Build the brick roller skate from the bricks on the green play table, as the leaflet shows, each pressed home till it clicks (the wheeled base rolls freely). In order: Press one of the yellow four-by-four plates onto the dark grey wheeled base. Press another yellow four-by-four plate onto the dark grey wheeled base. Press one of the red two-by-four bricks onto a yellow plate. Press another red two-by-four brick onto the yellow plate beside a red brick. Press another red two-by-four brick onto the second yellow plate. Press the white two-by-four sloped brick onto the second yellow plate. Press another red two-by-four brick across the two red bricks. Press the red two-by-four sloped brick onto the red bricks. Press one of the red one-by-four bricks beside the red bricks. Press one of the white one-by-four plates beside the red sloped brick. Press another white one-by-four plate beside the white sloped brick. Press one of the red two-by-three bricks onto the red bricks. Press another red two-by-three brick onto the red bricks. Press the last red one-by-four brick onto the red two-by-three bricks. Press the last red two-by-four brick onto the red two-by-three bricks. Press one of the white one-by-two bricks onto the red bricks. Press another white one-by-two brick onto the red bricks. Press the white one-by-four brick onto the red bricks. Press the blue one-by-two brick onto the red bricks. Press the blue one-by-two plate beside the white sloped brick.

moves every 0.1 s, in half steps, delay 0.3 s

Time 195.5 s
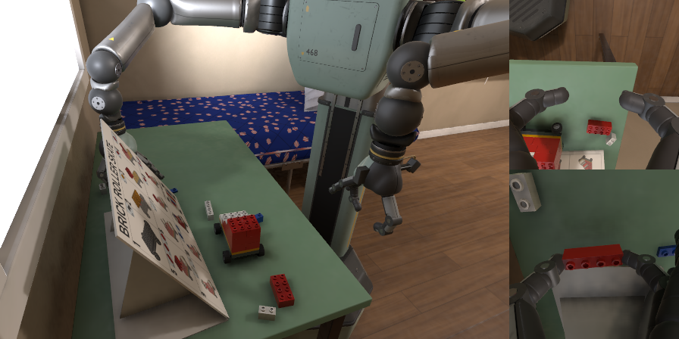C531 R415621428509599492584496554057t500461645i523586641m500535646r477588640e428514495 L563601372500600500532500405049t500535630i523398629m500467632r477398629e627500352

R574456520500508500500t500527494i500498501r500498501e502478534
R589452503500508500500r500498501e502480516
R592454491500508500500e502484498
R589458485500506498500
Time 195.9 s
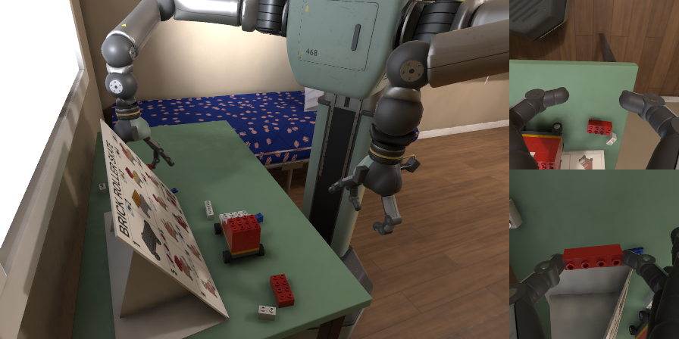C531 R424614438509599491587496550057t500461644i523584643m500535646r477584643e427511510 L563601372500600500532500405049t500535630i523398629m500467632r477398629e627500352

R580464478502506498500
R575468466500506500500
R573474452500506500500
R574478438
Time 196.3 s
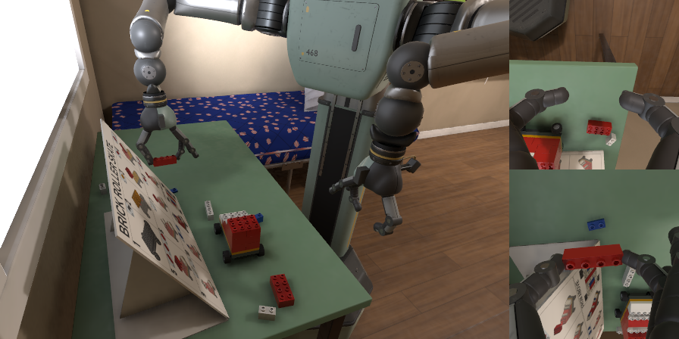C531 R443604436509599491589496545057t500461645i523582644m500535646r477583643e428507512 L563601372500600500532500405049t500535630i523398629m500467632r477398629e626500352

R575480428500504498500e516484402
R573482424500506498500
R572480420498506500500
R572482422500504500500
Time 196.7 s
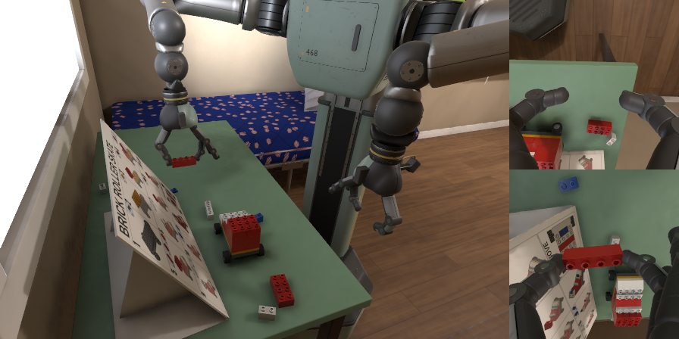C531 R459599424508599491591496542057t500461645i523582644m500535646r477583643e428504499 L563601372500600500532500405049t500535630i523398629m500467632r477398629e626500352

R572486422500504498500
R570490422498506498500
R570496420498506500500e551498408
R570506422500504500500e557502410
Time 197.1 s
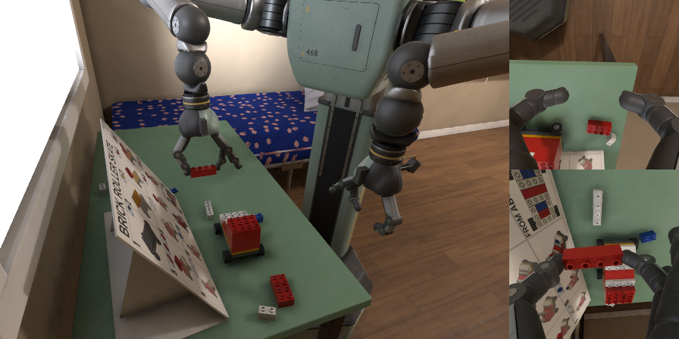C531 R475595407508599491592496538057t500461645i523582644m500535646r477583643e434502477 L563601372500600500532500405049t500535630i523398629m500467632r477398629e626500352

R567514427500504500500e558510418
R558518438498504500500
R542520455
R525524473498502500500
